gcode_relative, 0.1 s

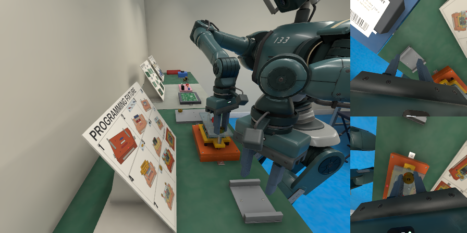R 313 125 119, -1 1 -100, 86 52 0, 27. L 314 382 143, 0 0 -100, 51 -86 0, 45. Base. Camera 487 633 400, -3 -91 -41, -100 4 -2

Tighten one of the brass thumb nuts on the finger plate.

T1 G91 G1 X0.0 Y0.0 Z0.0 A0.1 B-0.1 C5.1 S41.5
